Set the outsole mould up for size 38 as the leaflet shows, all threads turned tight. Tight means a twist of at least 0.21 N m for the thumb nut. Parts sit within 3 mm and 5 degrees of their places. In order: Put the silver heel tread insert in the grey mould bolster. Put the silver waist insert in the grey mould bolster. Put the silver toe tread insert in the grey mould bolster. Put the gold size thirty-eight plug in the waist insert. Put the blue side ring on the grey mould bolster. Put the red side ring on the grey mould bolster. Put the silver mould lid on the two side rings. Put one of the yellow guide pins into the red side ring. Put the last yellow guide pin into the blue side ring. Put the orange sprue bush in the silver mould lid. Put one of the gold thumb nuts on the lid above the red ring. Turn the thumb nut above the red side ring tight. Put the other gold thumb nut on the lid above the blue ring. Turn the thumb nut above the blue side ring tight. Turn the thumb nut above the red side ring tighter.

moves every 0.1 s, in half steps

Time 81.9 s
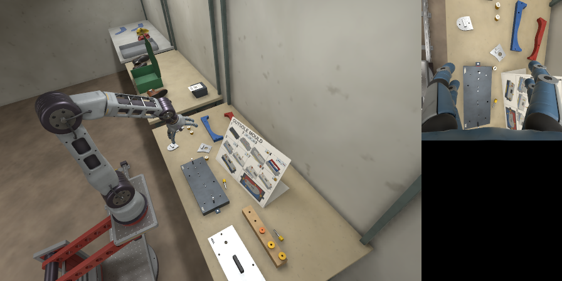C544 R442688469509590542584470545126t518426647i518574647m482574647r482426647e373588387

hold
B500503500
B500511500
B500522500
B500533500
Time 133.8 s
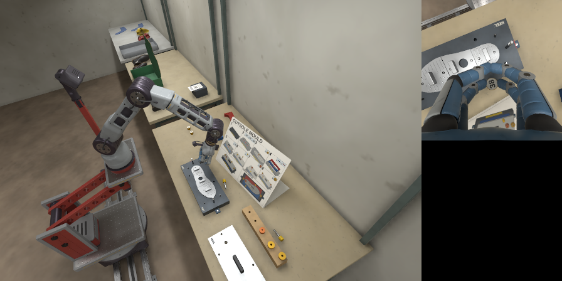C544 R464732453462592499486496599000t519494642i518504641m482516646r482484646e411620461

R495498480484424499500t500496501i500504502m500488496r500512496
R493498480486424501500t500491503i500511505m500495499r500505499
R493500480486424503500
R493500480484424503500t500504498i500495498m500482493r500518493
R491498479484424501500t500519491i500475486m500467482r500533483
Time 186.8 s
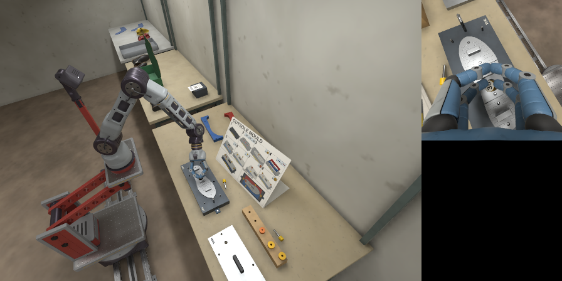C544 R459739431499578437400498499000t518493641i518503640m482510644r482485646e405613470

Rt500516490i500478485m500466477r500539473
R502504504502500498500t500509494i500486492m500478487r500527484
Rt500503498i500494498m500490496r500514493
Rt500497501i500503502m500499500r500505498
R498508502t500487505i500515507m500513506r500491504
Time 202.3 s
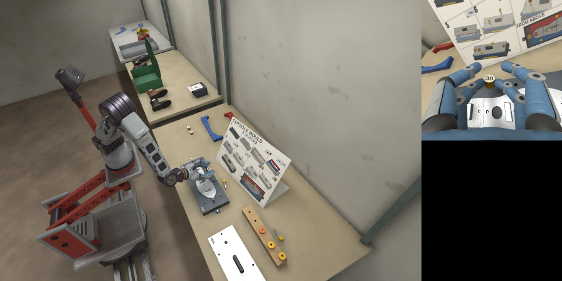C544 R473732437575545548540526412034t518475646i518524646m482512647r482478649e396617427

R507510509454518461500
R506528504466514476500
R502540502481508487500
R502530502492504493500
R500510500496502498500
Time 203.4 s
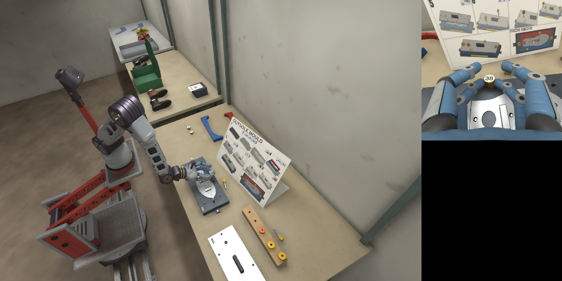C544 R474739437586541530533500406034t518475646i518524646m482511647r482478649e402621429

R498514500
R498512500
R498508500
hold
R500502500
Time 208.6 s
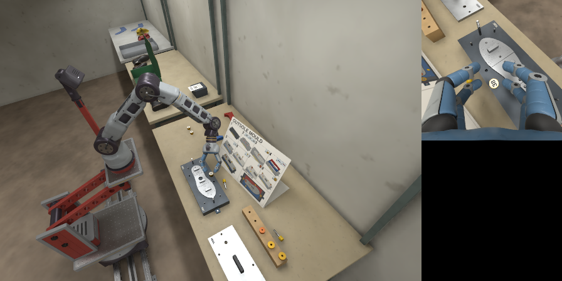C544 R474735438494571429400501509038t518473646i518527646m482527647r482472647e415623475

R492504505476422498500
R494504504482444499500
R496502502490468499500
R498500500496488500500
hold
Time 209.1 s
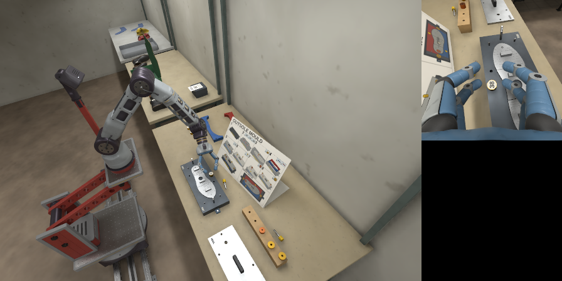C544 R474735438521562424404500474038t518473646i518527646m482527647r482472647e409617478

hold
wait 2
R502504498500498498500t500503500i500498500m500497500r500503500
R502508496t500505499i500493499m500492498r500508498
R500516498t500501500i500499500m500498500r500502500
R500524500t500503499i500496499m500495499r500505499
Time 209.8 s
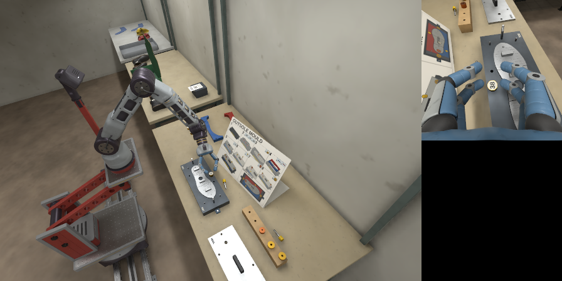C544 R474736437522562425404501473031t518476646i518523646m482522646r482477646e410618478

R500528500t500499501i500501501m500502501r500498501
R500526500
R500520500i500502501
R500512500r500499500
hold
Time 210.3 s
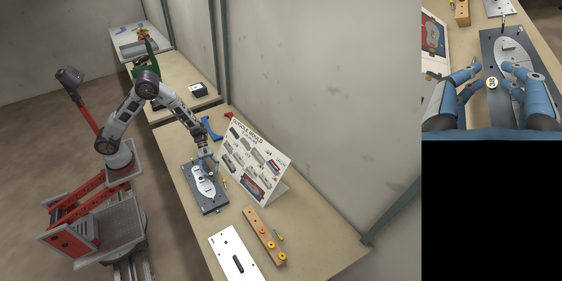C544 R474742438522562425404501473033t518475647i518524647m482524647r482476647e413622479

hold
hold
Rm500492500r500508500
hold
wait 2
Rm500495499r500505499
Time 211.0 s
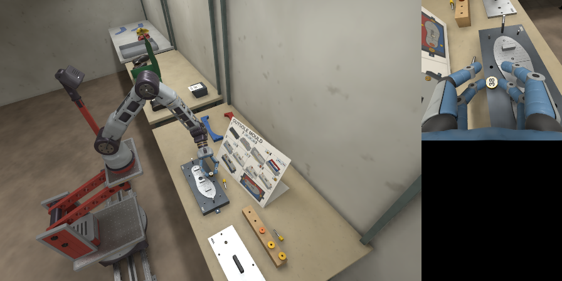C544 R474742437522562425404501473033t518475647i518524647m482519647r482481647e413622479

Rm500493498r500508499
Rm500491497r500510498
Rm500490496r500511497
Rm500488496r500512496
Rm500487495r500512495
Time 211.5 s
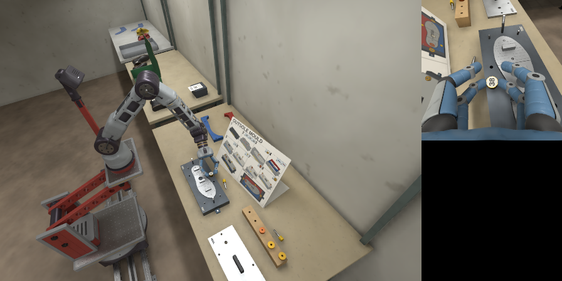C544 R474742438522562425404501473033t518475647i518524647m482518647r482483648e413622479

hold
hold
R500486500
R498470500
R488452495498496500500
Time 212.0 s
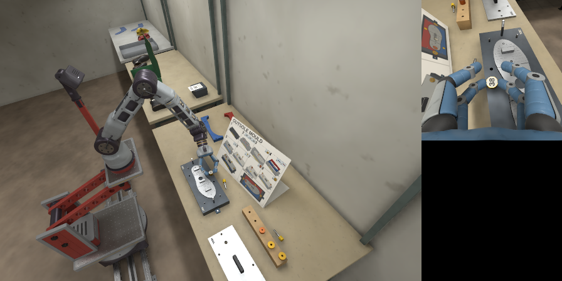C544 R474738437522562425404501473033t518475647i518524647m482518647r482483647e411620478

R474446492498494500500
R457460487500488500500
R447484485500484500500
R445506482500484500500
R453516485500486500500
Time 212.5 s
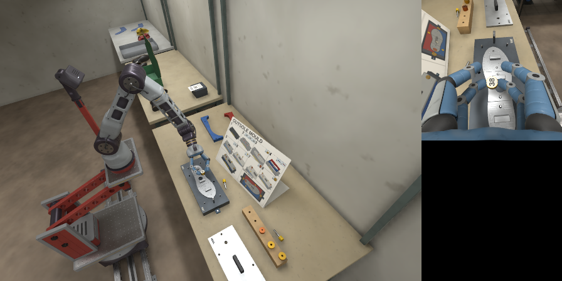C544 R463733434531561427408501461033t518475647i518524647m482518647r482483647e401610475

R467528490502492500500
R482536495502496502500
R494528500
hold
hold
R500500500
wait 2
R500502500
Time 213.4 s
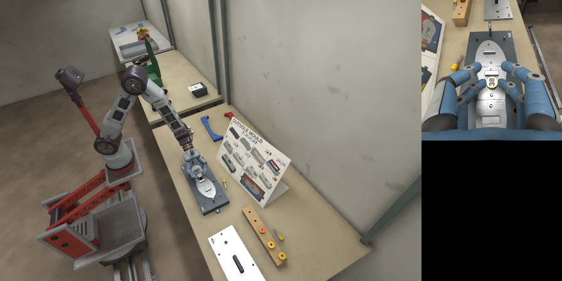C544 R460738433533562429409501459033t518475647i518524647m482518647r482483647e403612474

R500506498500498498500
R500514498
R500518500
R502516502
R500510500
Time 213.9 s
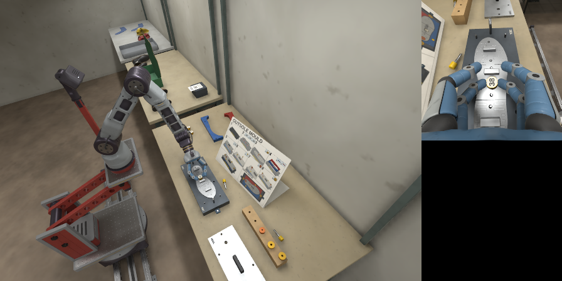C544 R460742433534562429409502458033t518475647i518524647m482518647r482483647e406614474

R500504500
Rm500499500r500502499
Rm500498500r500503499
Rm500497500r500505498
Rm500496500r500507497
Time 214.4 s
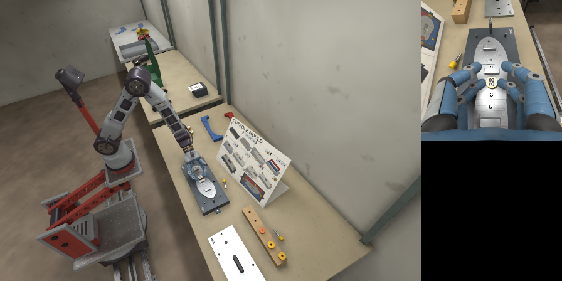C544 R460742433534561429409502458033t518475647i518524647m482518647r482481647e406614474

Rm500495500r500509497
Rm500494499r500510496
Rm500493499r500511496
Rm500497499r500505498
Rm500500499r500499500
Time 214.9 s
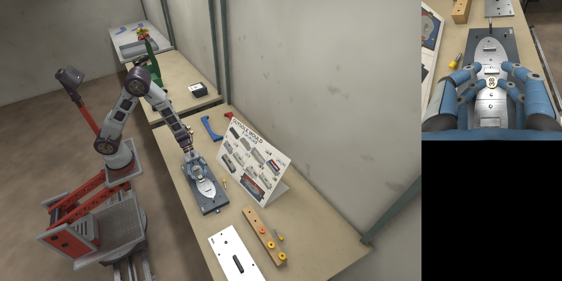C544 R460742433534562429409502458033t518475647i518524647m482517647r482482647e406614475

Rt500499500i500501500m500501500
Rm500501500r500499500
Rt500498500i500502500m500502501r500499500
Rt500499500i500501500
Rt500501500i500499500
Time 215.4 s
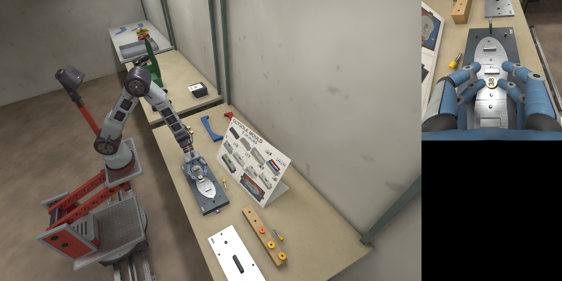C544 R460742433534562429409502458037t518473647i518526647m482518647r482480647e406614474

Rt500502500i500498500
hold
Rt500498500i500502500m500506501r500497500
Rt500496500i500504500m500511501r500493500
Rt500497500m500515500r500493500
Rm500515500
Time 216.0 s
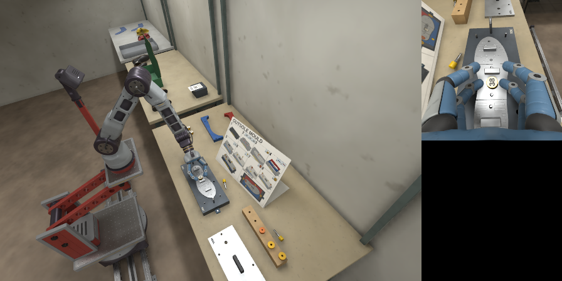C544 R460742433534562429409502458040t518472647i518527647m482524647r482474647e406614475

Rm500513500
hold
hold
R500500500m500503501
R500494500m500495501
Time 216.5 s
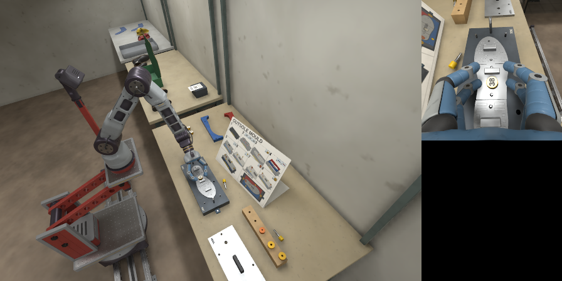C544 R460742433534562429409502458041t518472647i518528647m482536647r482472647e406614474

R500490500m500493500
R500486500
R500486500
R500488500m500498500
hold
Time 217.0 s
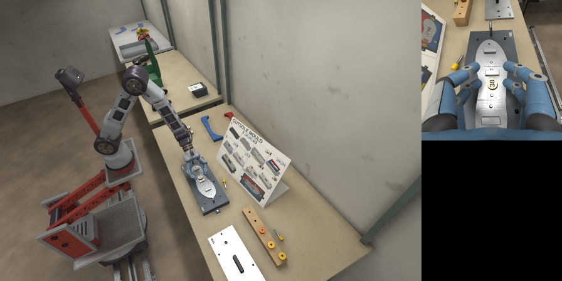C544 R460739433534562429409502458041t518472647i518528647m482529647r482472647e403612474

hold
hold
R500488502500502498500
R501474510502508494500
R504448534511522483500
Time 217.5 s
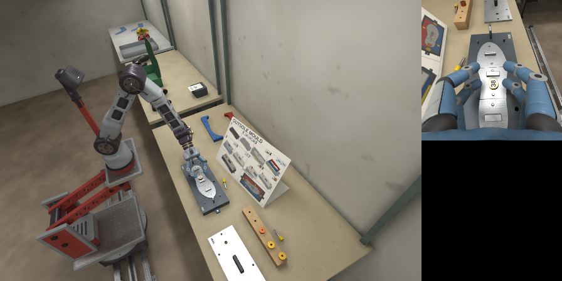C544 R460735434533562429408505462041t518472647i518528647m482528647r482472647e401611475

R508434561518538471500
R510440587527556458500
R513466603533568450500
R513484611536574446500
R513496613535576448500
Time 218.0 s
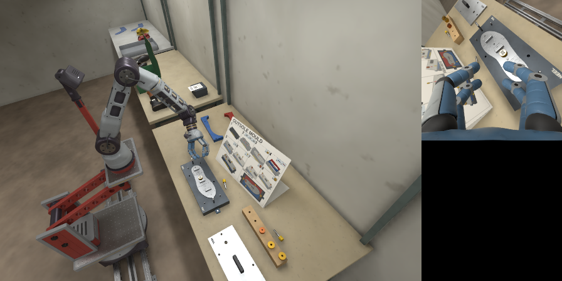C544 R462725459521569431414547520041t518472647i518528647m482528647r482472647e393606485

R513500613535576450500
R513498611535576450500
R513498611535578452500
R513498611537580456500
R513500611537580460500
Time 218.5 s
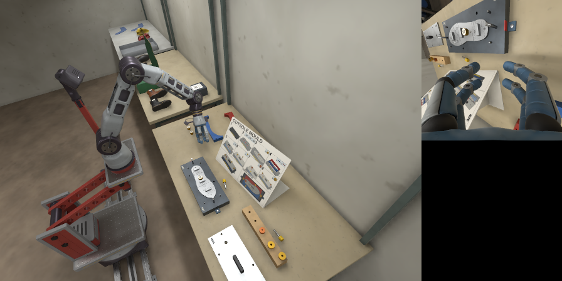C544 R465725489510583445475556579041t518472647i518528647m482528647r482472647e394609494

R513500611537580462500
R513500611536582466500
R511500609538582468500
R511510609538582474500
R511524607539584479500
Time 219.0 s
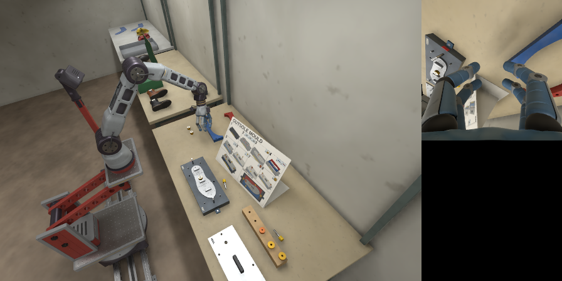C544 R467726519502595470551525582041t518472647i518528647m482528647r482472647e396613501

R513548607539584485500
R511566605539582488500
R510576593533572492500
R507568571528556496500
R505552542518534499500
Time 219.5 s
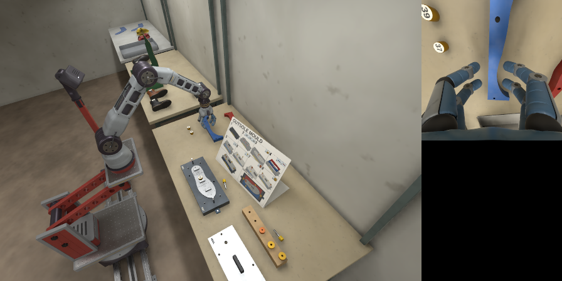C544 R469742544499600498592502540041t518472647i518528647m482528647r482472647e404622508

R505530518510516501500
R502514504
hold
R500500498500500498500
hold
